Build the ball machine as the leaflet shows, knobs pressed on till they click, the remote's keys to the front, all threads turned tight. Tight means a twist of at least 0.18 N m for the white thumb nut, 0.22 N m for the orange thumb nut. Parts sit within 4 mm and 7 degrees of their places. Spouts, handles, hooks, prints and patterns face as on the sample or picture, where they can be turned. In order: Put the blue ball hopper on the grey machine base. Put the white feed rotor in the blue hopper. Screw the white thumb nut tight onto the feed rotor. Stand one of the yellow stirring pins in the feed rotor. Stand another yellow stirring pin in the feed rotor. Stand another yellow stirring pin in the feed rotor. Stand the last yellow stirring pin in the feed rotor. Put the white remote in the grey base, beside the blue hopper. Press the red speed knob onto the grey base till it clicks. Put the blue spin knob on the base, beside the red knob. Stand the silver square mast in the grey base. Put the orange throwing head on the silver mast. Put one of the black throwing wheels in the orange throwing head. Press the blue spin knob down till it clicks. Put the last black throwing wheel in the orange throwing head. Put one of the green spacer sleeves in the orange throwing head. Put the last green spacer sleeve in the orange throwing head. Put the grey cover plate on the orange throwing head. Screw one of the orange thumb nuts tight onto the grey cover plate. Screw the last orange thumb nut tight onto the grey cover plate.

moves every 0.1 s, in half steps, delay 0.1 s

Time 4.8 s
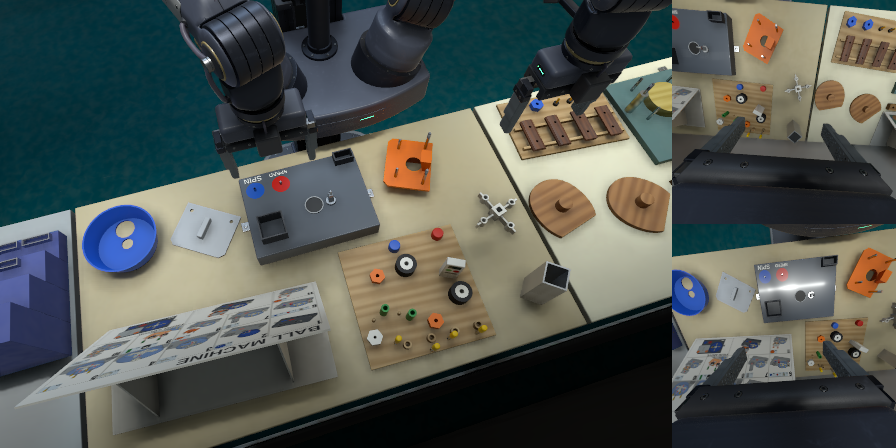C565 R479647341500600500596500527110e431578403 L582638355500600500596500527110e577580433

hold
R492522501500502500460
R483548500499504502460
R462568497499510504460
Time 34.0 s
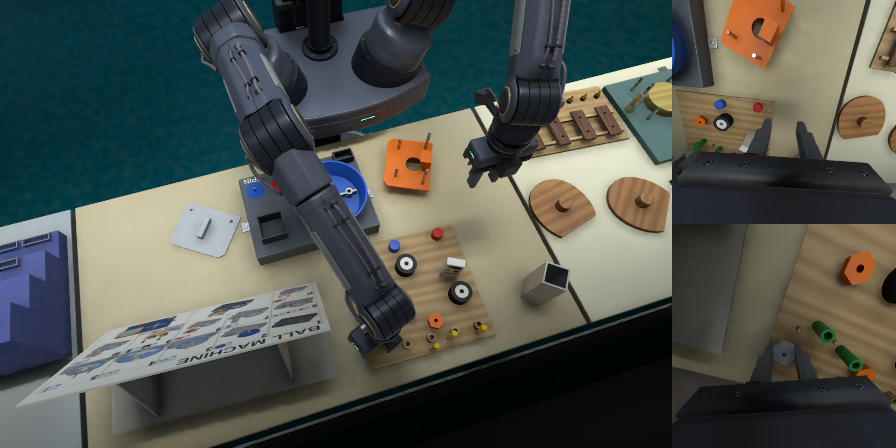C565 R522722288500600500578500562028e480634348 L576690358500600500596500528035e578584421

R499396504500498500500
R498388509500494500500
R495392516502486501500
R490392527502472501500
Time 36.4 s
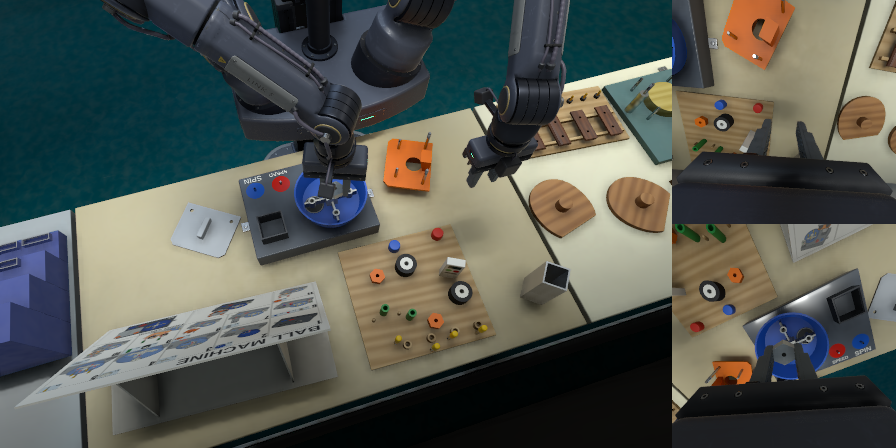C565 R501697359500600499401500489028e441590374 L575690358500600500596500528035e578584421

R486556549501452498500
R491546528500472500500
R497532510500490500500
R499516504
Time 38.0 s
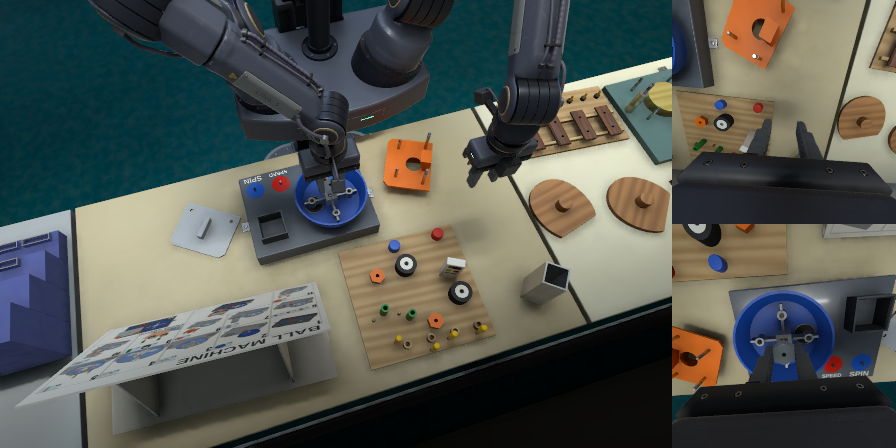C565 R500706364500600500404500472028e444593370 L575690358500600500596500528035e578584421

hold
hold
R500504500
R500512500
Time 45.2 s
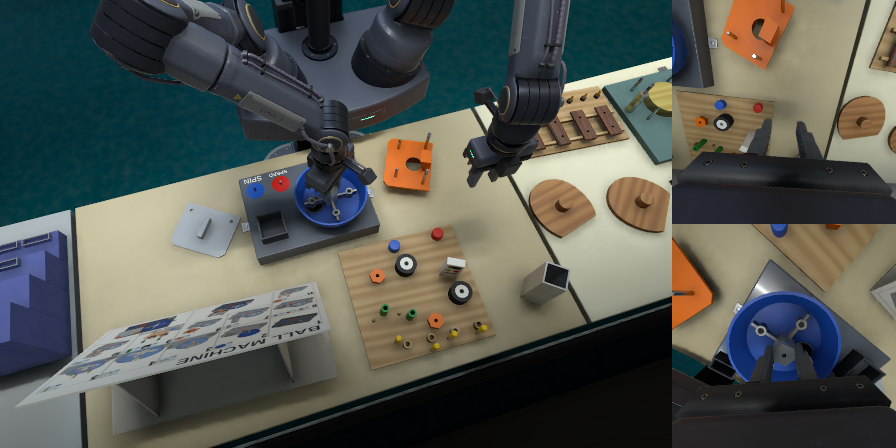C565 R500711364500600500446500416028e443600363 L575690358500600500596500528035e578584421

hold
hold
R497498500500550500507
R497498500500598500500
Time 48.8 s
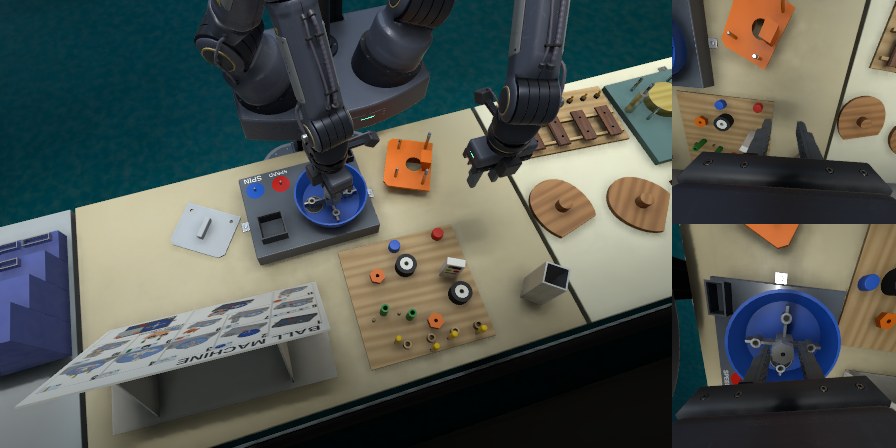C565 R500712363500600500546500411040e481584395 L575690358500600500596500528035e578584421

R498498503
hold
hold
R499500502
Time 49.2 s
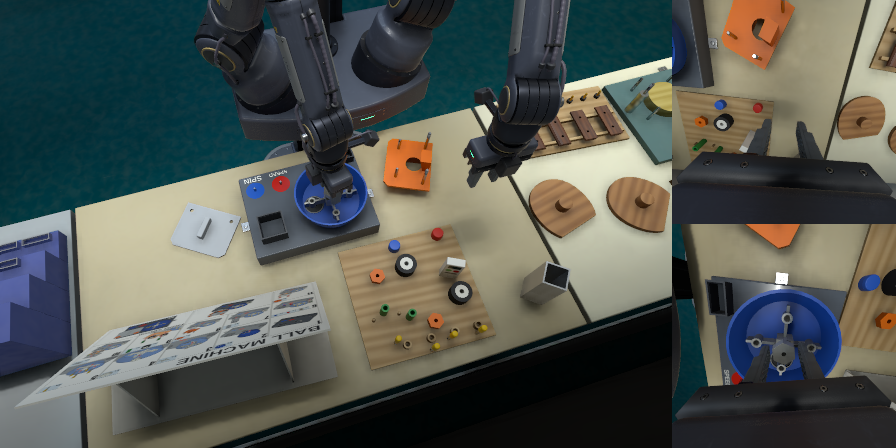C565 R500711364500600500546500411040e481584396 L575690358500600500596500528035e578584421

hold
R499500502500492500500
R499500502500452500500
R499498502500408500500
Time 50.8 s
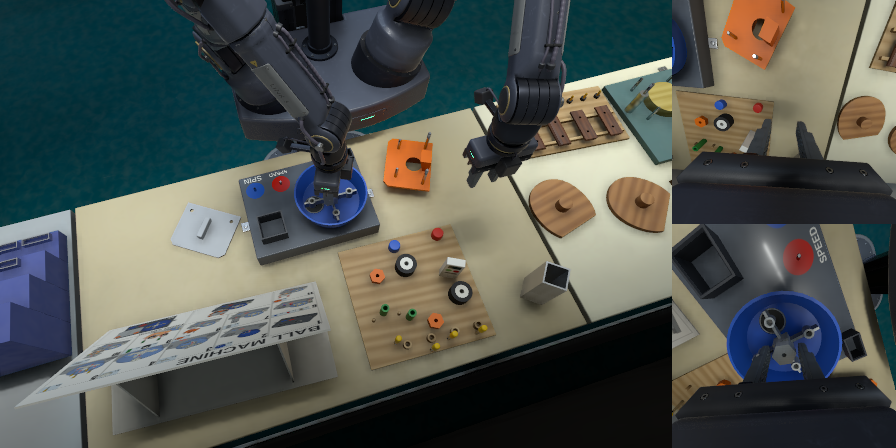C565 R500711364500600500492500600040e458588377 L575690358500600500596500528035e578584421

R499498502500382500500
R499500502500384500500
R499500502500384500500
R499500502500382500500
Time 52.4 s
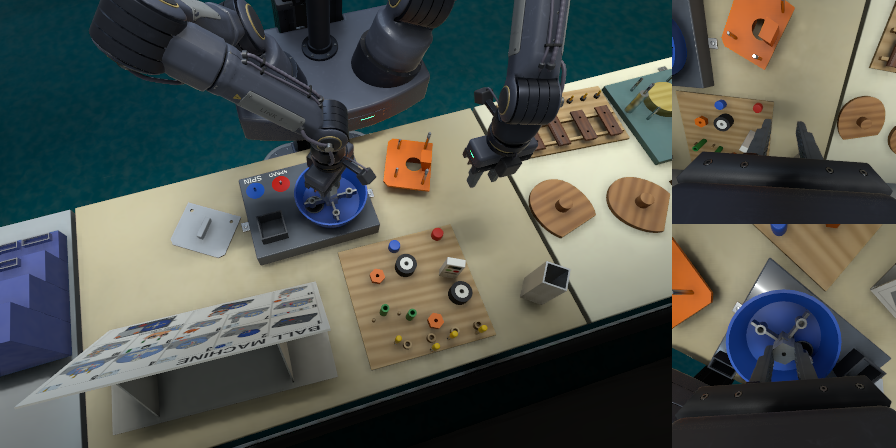C565 R500711364500600500446500416028e442600363 L575690358500600500596500528035e578584421

hold
hold
R500498500498550499507
R500498500498598499500
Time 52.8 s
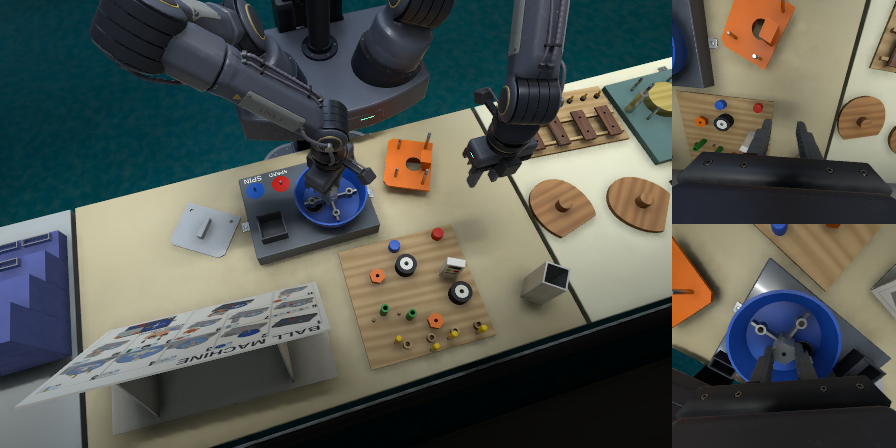C565 R500711364500600500435500424028e443599363 L575690358500600500596500528035e578584421

R500498500500616500500
R498498499498616499500
R498498499498618499500
R498498499500620500500
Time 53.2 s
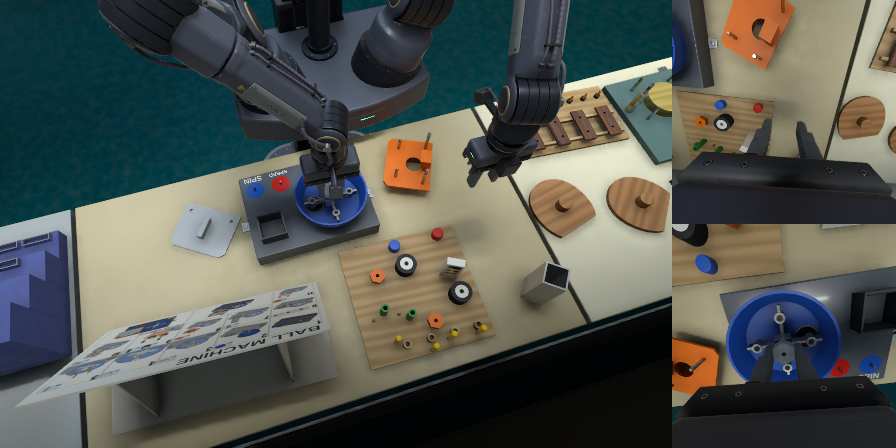C565 R500711364500600500400500500029e448594368 L575690358500600500596500528035e578584421

R498498499500618500500
R497498500498616499500
R497498500497618500500
R497498500500620500500
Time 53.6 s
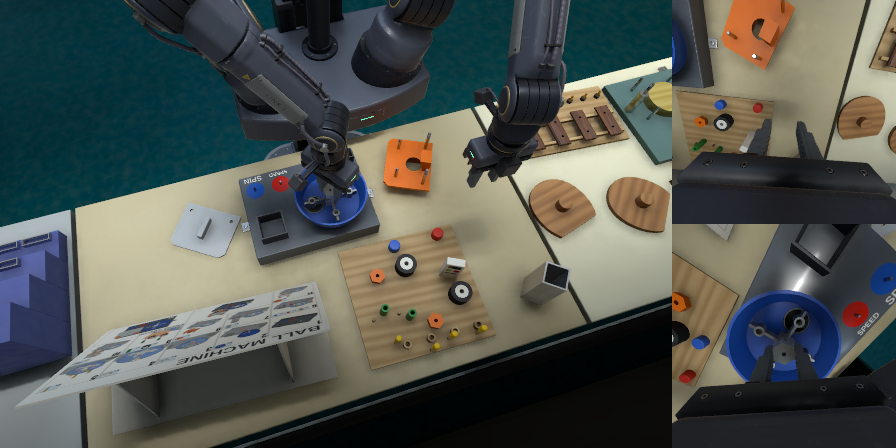C565 R500711364500600500436500576029e454590373 L575690358500600500596500528035e578584421

R497500500500618500500
R497500500499618502500
R497500500499618502500
R497500500500616500500
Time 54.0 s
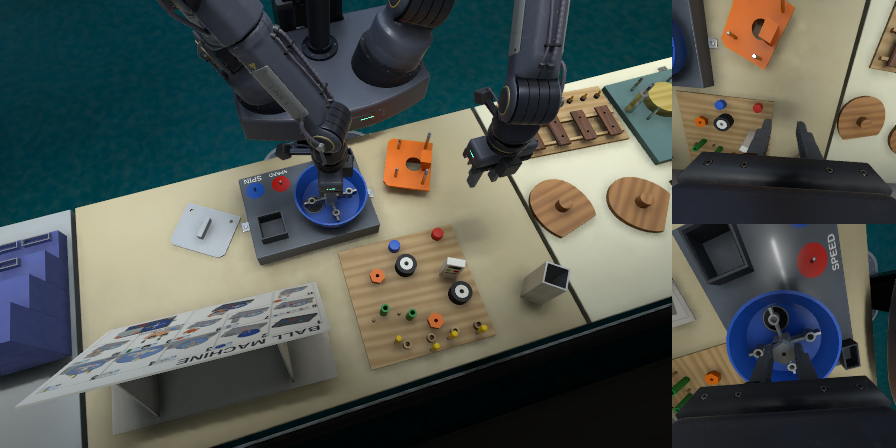C565 R500711364500600500517500599029e460587378 L575690358500600500596500528035e578584421

R496500502500618500500
R496500502499618502500
R496500502500616500500
R496500502500616500500
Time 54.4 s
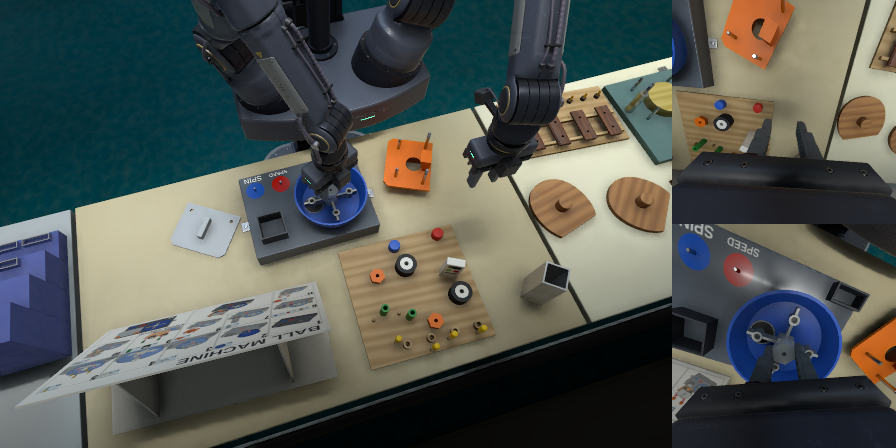C565 R500712364500600500592500540029e466585384 L575690358500600500596500528035e578584421

R496500502500618500500
R498500503500616500500
R498500503500616500500
R499500502500616500500
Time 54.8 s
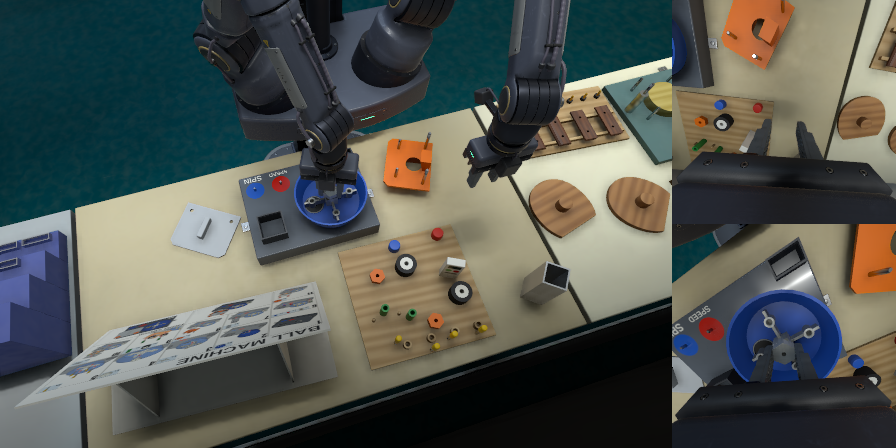C565 R500712364500600500594500466029e474583390 L575690358500600500596500528035e578584421

R499500502500618500500
R499500502500608500500
R499500502500570500500
hold
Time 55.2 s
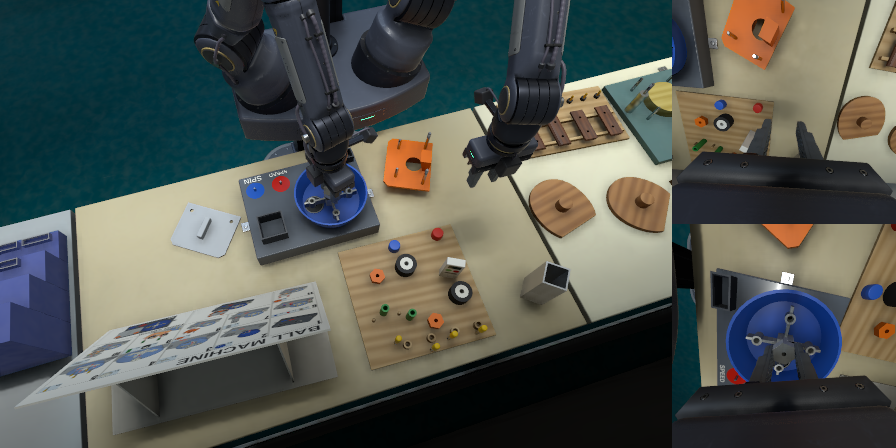C565 R500712364500600500546500411029e481584396 L575690358500600500596500528035e578584421

R499500502500504500500
hold
hold
R499500502500498500511
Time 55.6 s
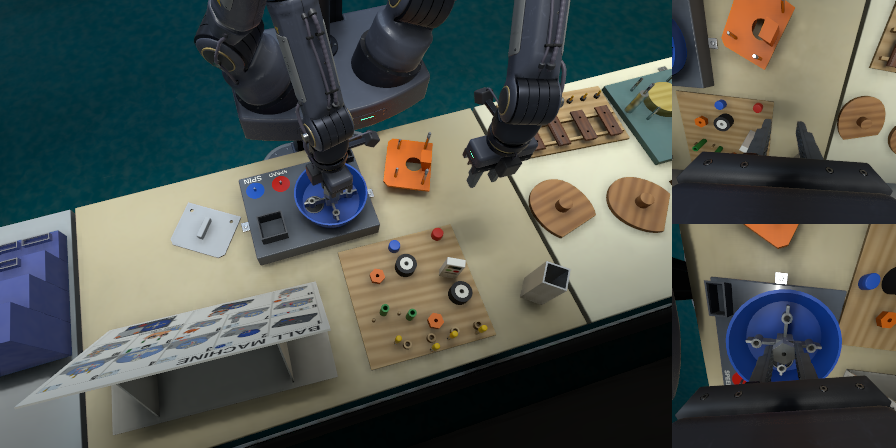C565 R500712364500600500545500411029e481584396 L575690358500600500596500528035e578584421

hold
hold
hold
hold
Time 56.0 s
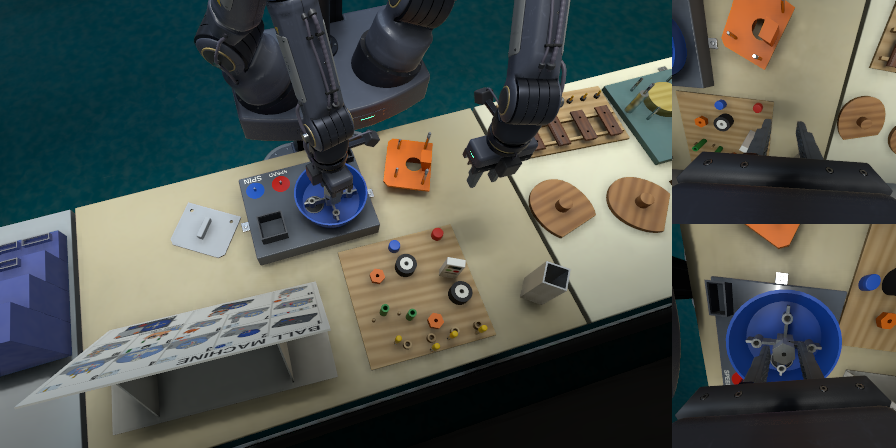C565 R500712364500600500546500411040e482584396 L575690358500600500596500528035e578584421

hold
R499498502500492500500
R499498502500452500500
R499498502500408500500
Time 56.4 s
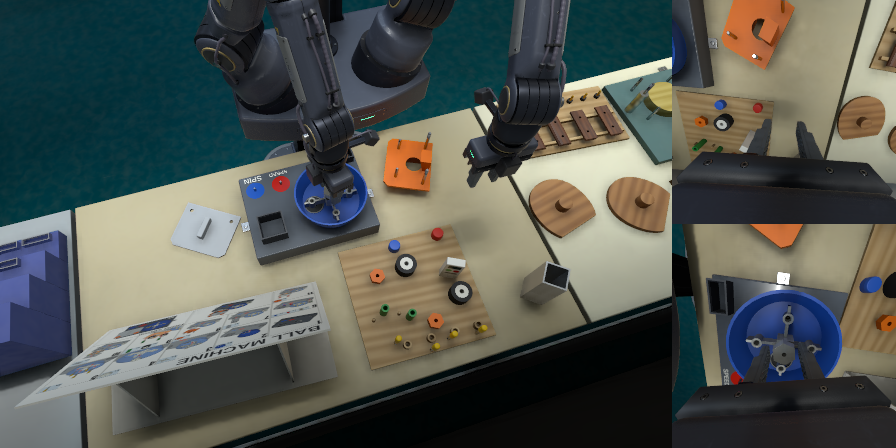C565 R500712364500600500558500419040e480584395 L575690358500600500596500528035e578584421

R499500502500386500500
R499500502500384500500
R499498502500384500500
R497498500500382500500
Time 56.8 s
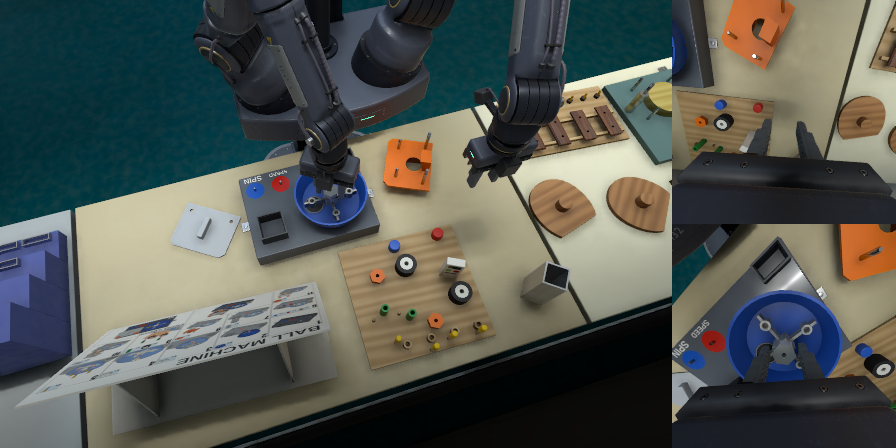C565 R500712364500600500600500491040e473584389 L575690358500600500596500528035e578584421

R499498502500384500500
R499500502500382500500
R499500502500384500500
R499500502500384500500
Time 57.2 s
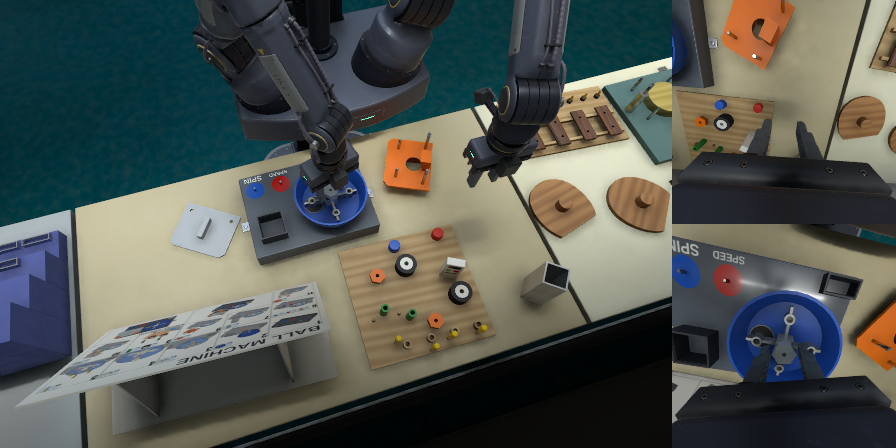C565 R500712364500600500571500571040e465585382 L575690358500600500596500528035e578584421

R499498502500384500500
R499498502502384501500
R499500502500384500500
R499500502500382500500
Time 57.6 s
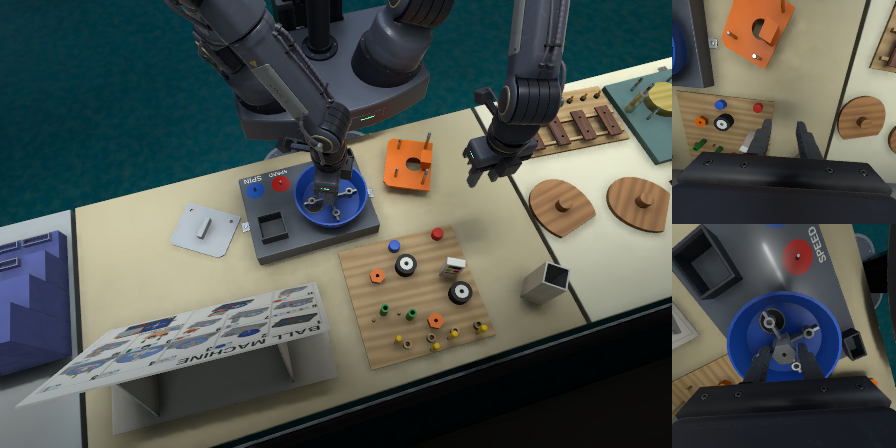C565 R500712364500600500492500600040e458588376 L575690358500600500596500528035e578584421

R499500502500382500500
R499498502500384500500
R499498502500384500500
R499500502500382500500
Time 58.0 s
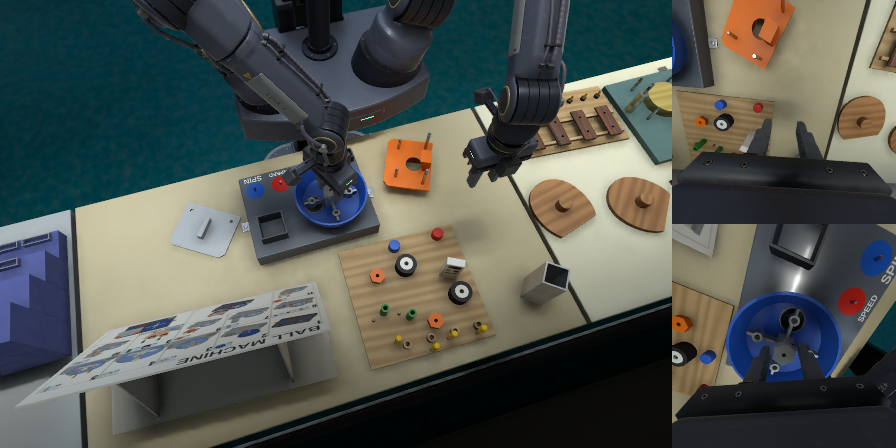C565 R500711364500600500419500559040e452591371 L575690358500600500596500528035e578584421

R499500502500380500500
R499500502500382500500
R499498502500382500500
R499498502498384499500
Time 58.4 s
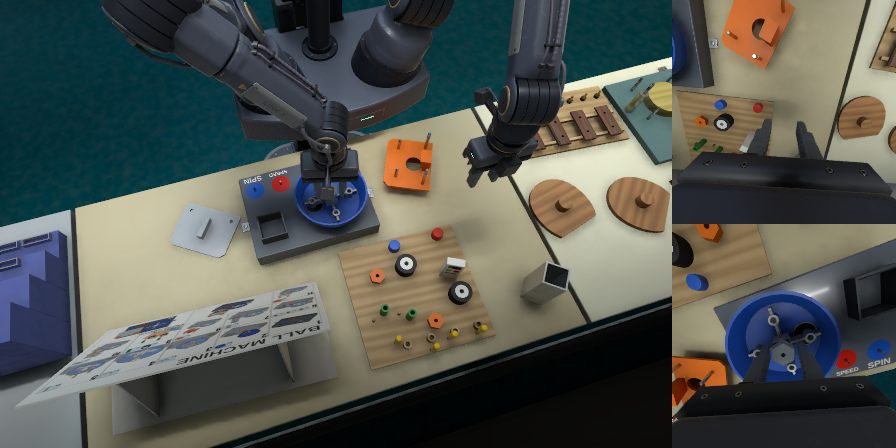C565 R500712364499600500403499474040e446596366 L575690358500600500596500528035e578584421

R499500502500384500500
R499500502500390500460
R502498501500432500500
R500498503500476500500
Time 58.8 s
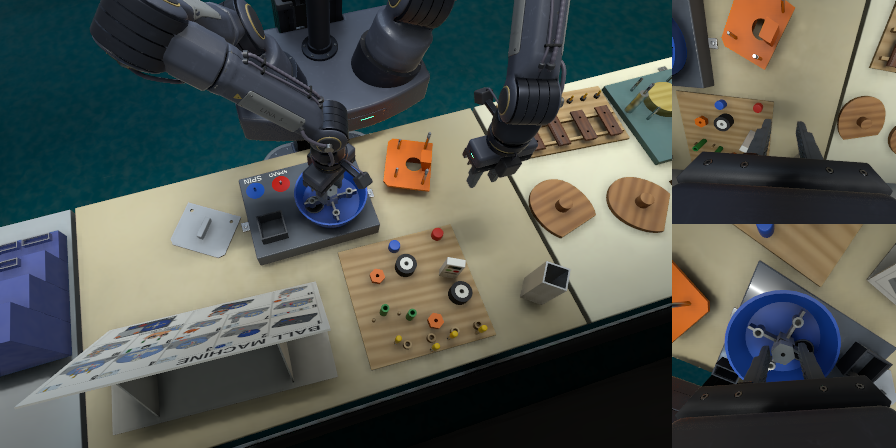C565 R500711364500600500445499416035e442600363 L575690358500600500596500528035e578584421

hold
hold
hold
hold
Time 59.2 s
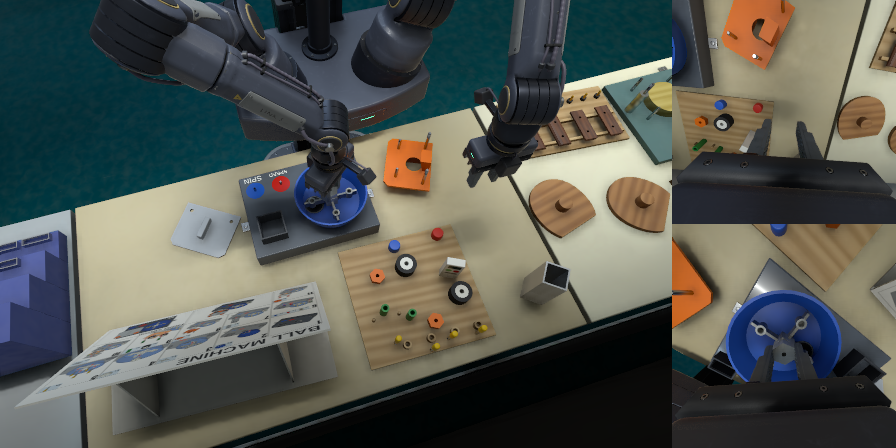C565 R500711364500600500446500416028e442600363 L575690358500600500596500528035e578584421

hold
R497500500500548500507
R497500500500596500500
R497500500500616500500
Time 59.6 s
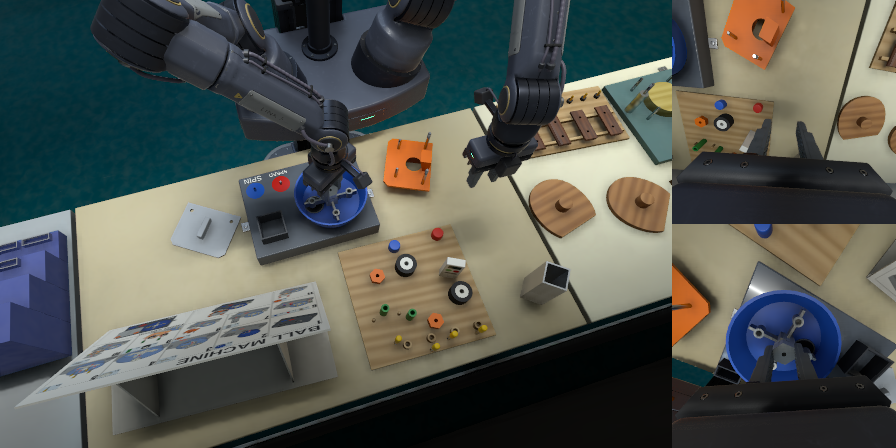C565 R500711364499600500421499439028e444598364 L575690358500600500596500528035e578584421

R497500500498618499500
R497500500498618499500
R497500500498618499500
R497500500498618499500
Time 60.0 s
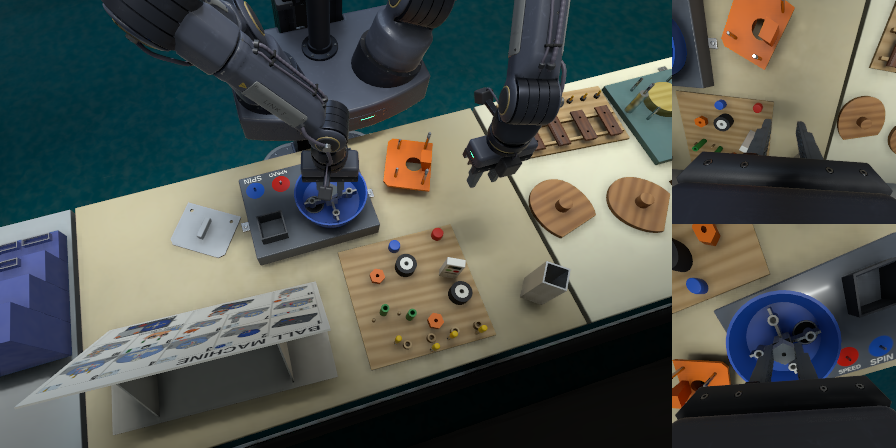C565 R500712364500600500402500521029e449593369 L575690358500600500596500528035e578584421

R497500500498620499500
R497500500498618499500
R497500500500618500500
R497500500500618500500
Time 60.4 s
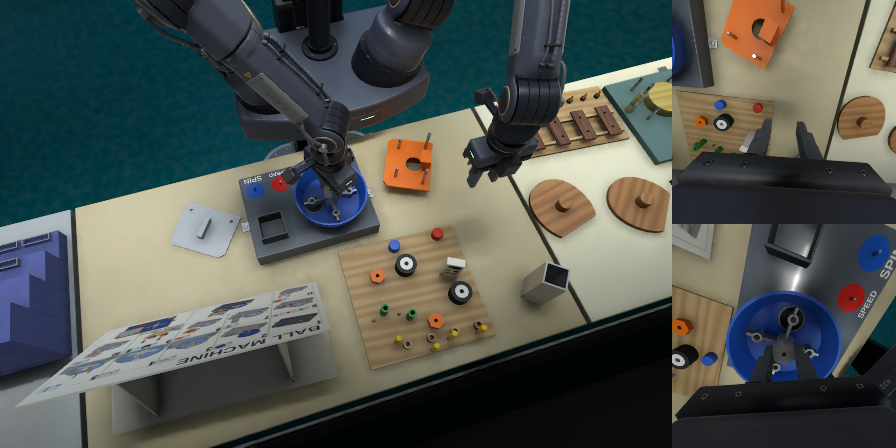C565 R500712364500600500463500593029e455590373 L575690358500600500596500528035e578584421

R497500500499610502500
R497500500499570502500
R497500500498526499500
hold
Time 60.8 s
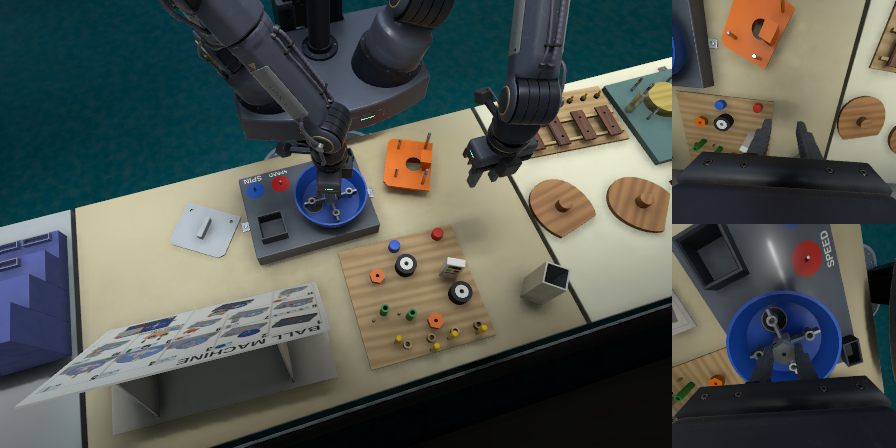C565 R500712364500600500505500600029e458588377 L575690358500600500596500528035e578584421

hold
R497500500499546502500
R497500500499596502500
R497500500500614500500
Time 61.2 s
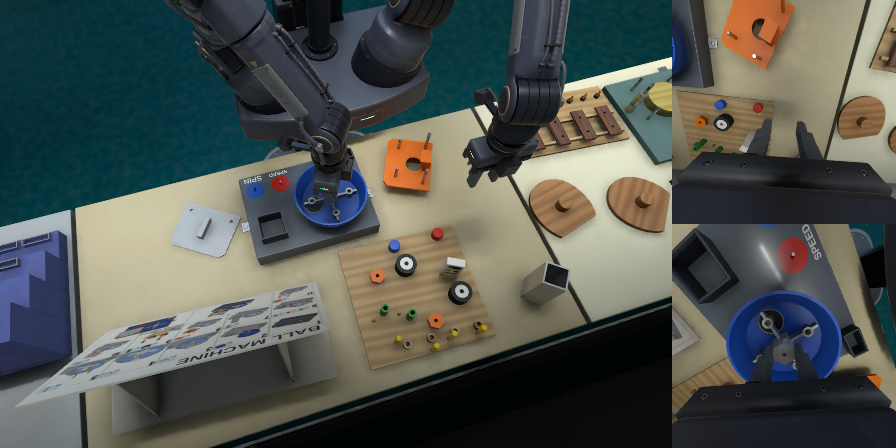C565 R500712364500600500538500592029e461587379 L575690358500600500596500528035e578584421

R497500500500618500500
R497500500499620502507
R497500500500630500507
R497500500500628500507
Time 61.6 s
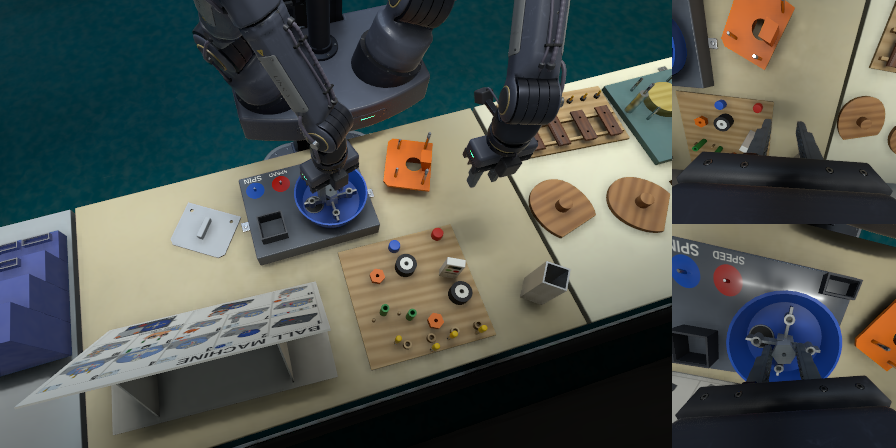C565 R500712364500600500594500534033e468584385 L575690358500600500596500528035e578584421

R497500500500628500500
R498500499500620500507
R498500499499618502500
R497500500500620500507
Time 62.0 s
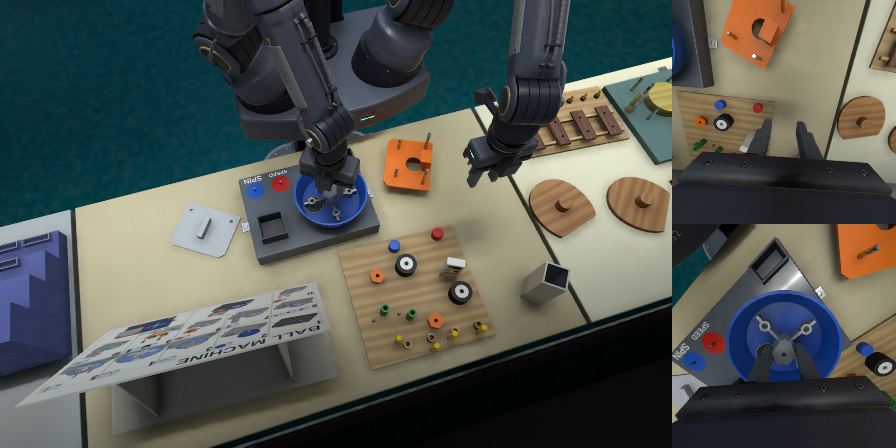C565 R500712364500600500585500448034e476584391 L575690358500600500596500528035e578584421

R499500502500614500500
R499500502500574500500
R499500502499530502507
R499500502499504502507
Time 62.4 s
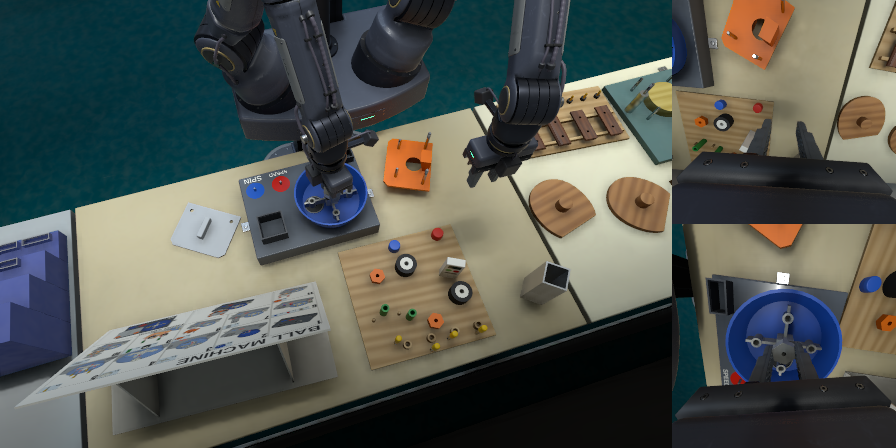C565 R500712364500600500546500411030e481584395 L575690358500600500596500528035e578584421

hold
hold
hold
hold
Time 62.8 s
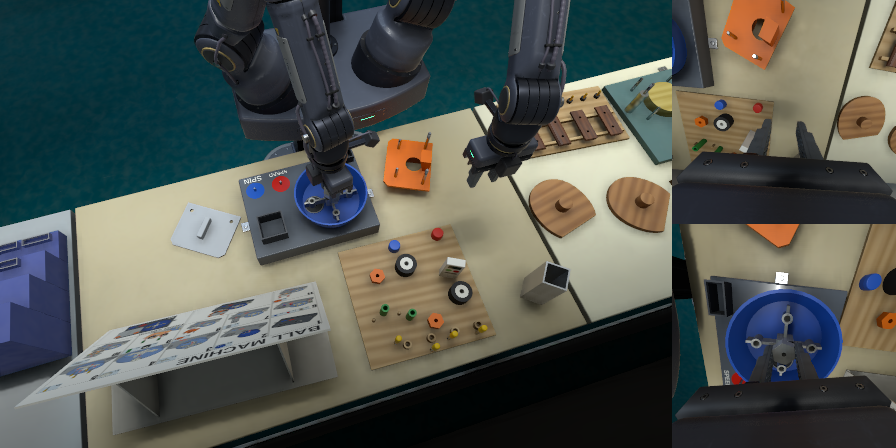C565 R500712364500600500546500411029e481584395 L575690358500600500596500528035e578584421

hold
R499498502500500500511
hold
hold
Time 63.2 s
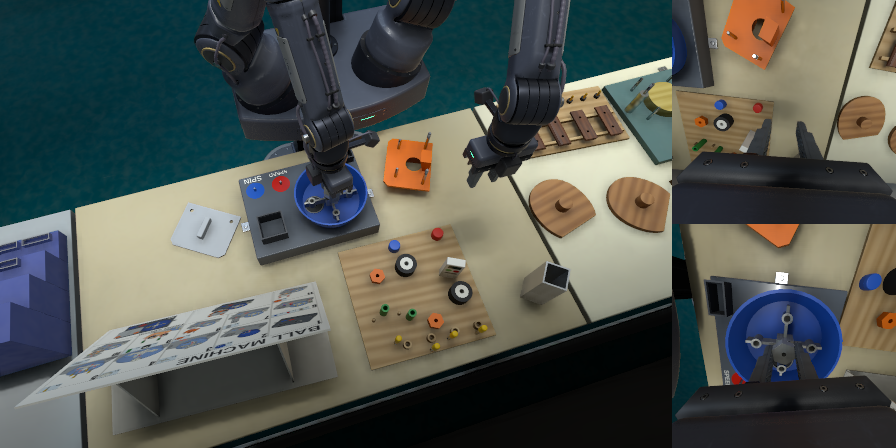C565 R500712364500600500546500411029e482584395 L575690358500600500596500528035e578584421

hold
hold
hold
R499500502500474500500
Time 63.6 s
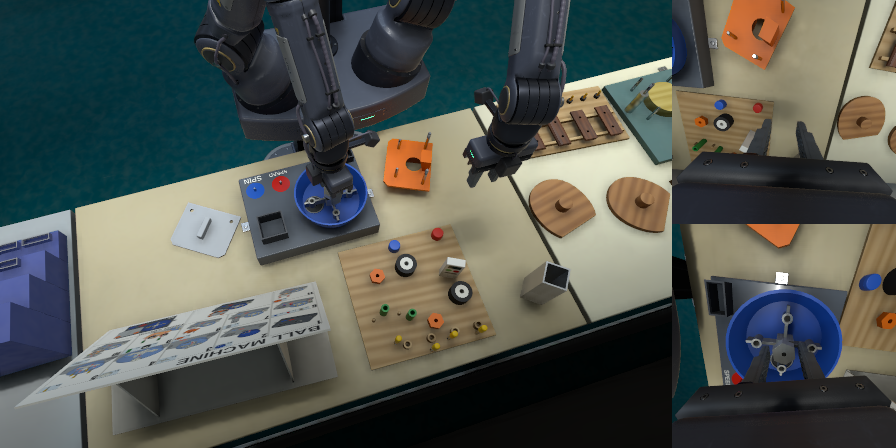C565 R500712364500600500546500411040e481584395 L575690358500600500596500528035e578584421

R499500502500428500500
R499500502500396500500
R499500502500384500500
R499498502500382500500
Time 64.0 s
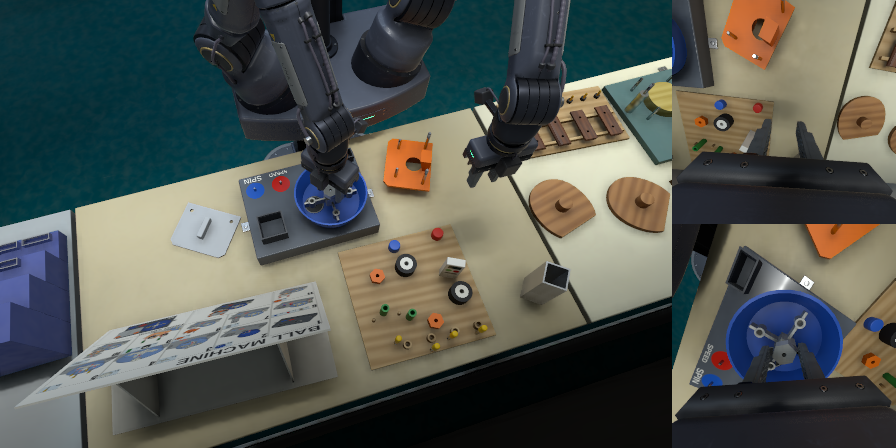C565 R500712364500600500591500459040e476584390 L575690358500600500596500528035e578584421

R499498502500384500500
R499500502500384500500
R499500502500382500500
R499498502500384500500
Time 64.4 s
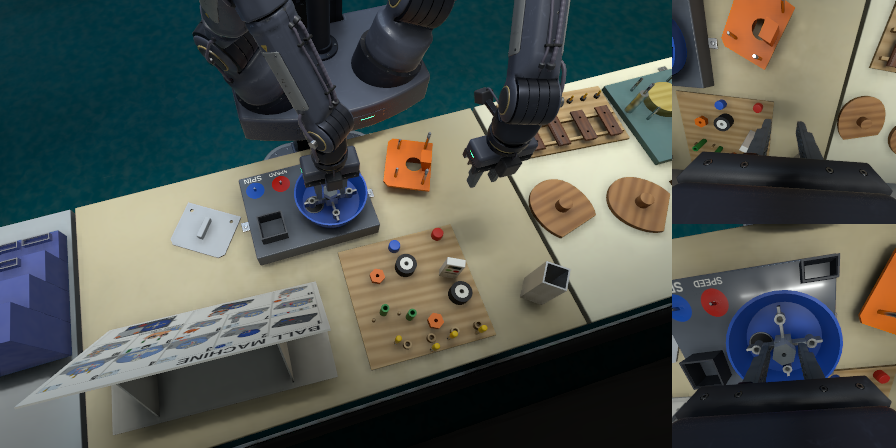C565 R500712364500600499590500544040e468585384 L575690358500600500596500528035e578584421

R499498502502384501500
R499500502502384501500
R497500500500382500500
R499498502500384500500
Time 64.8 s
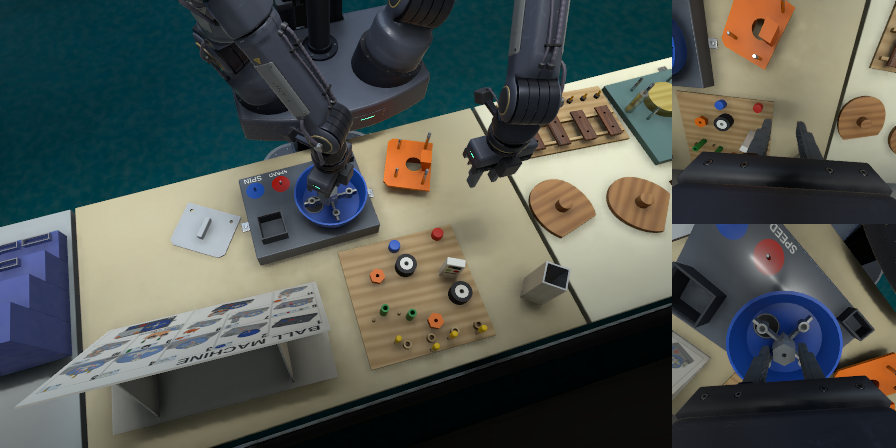C565 R500712364500600500524500597040e461587378 L575690358500600500596500528035e578584421

R499498502500384500500
R499500502500384500500
R499500502500384500500
R499500502500384500500
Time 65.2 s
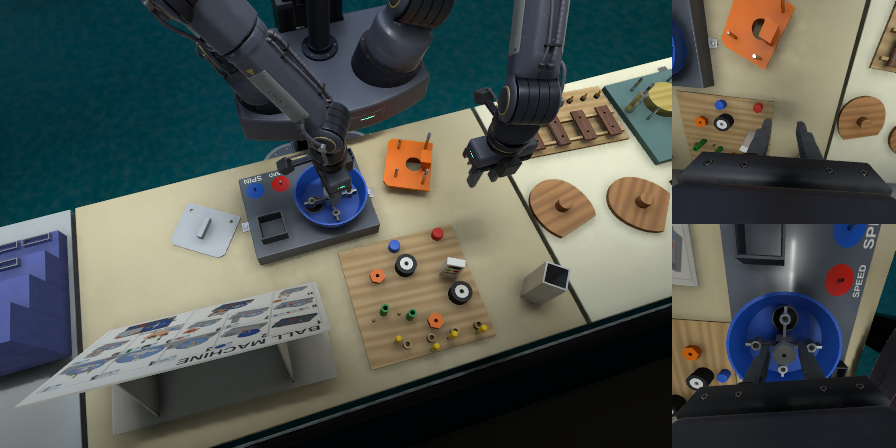C565 R500712364500600500442500581040e454590373 L575690358500600500596500528035e578584421

R499498502500382500500
R499498502500382500500
R499500502500382500500
R499500502500382500500
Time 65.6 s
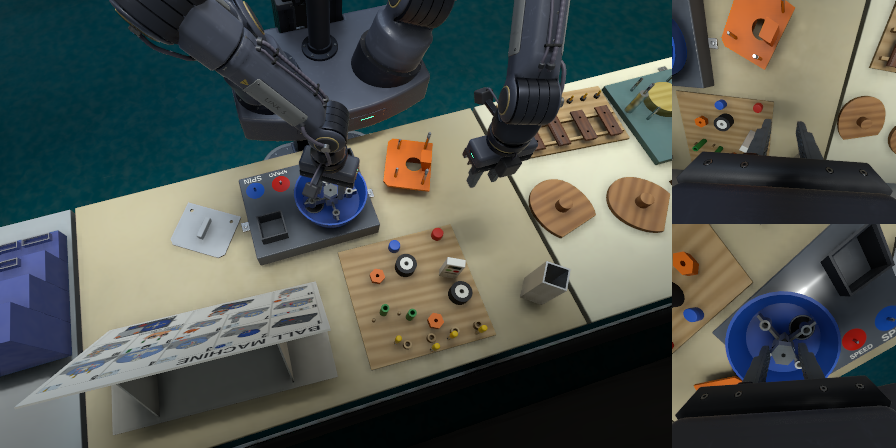C565 R500712364500600500400500506040e448594368 L575690358500600500596500528035e578584421

R499500502500384500500
R499498502500382500500
R500500503500382500500
R499500502500412500460
